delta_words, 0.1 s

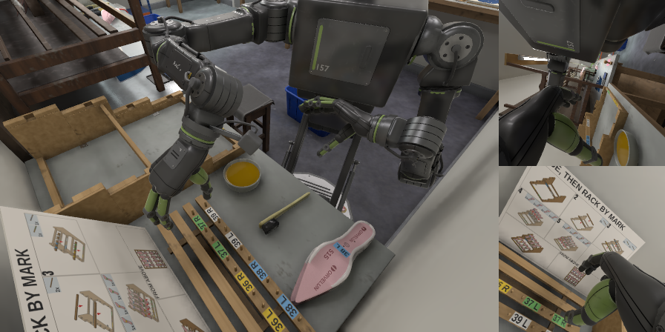R -124 398 252, -1 100 -3, -74 -3 -67, 76, tips 15 1 124, 24 90 126, 6 93 125, -10 40 66, -21 39 59. L 158 398 472, -75 64 14, 23 46 -86, 96, tips 15 12 123, 21 -106 124, 4 -106 125, -13 -107 122, -28 -104 102. Base. Camera 1387, -1 75 67, 100 1 0

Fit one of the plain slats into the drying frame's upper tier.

R right 7 down 36 near 32 tipnear 2 tipleft 2 close 21t500513500i500489500m500488500r500500500l500500500 L near 1 tipaway 0 B500500500
